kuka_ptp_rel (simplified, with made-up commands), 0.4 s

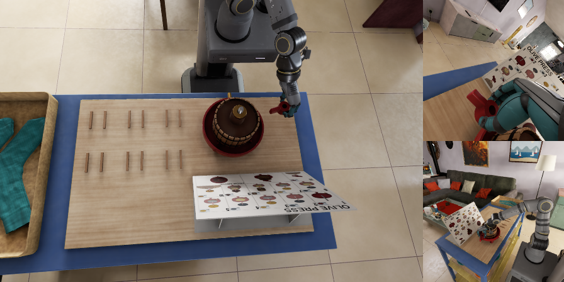R joints 77 12 96 122 -31 24 26, 464 116 984, 0 1 -100, 97 24 0, 28, tips 14 18 104, 18 58 105, 4 59 105. Torso joints 521. Base. Camera 793 -212 1692, -30 11 -95, 8 99 9

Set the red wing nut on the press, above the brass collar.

PTP_REL {A1 13.95, A2 3.70, A3 15.30, A4 -11.27, A5 -5.93, A6 20.29, A7 13.72}
GRIP(13.1)
